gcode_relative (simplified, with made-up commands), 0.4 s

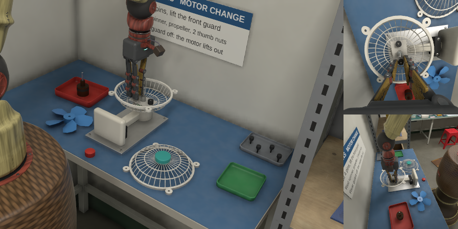R 575 148 896, -1 0 -100, -99 -11 1, 20. Base. Camera -216 -705 1565, 63 56 -54, 70 -71 9

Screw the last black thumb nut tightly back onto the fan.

G91 G1 X0.0 Y0.0 Z0.0 A0.0 B0.0 C0.0 S0.0
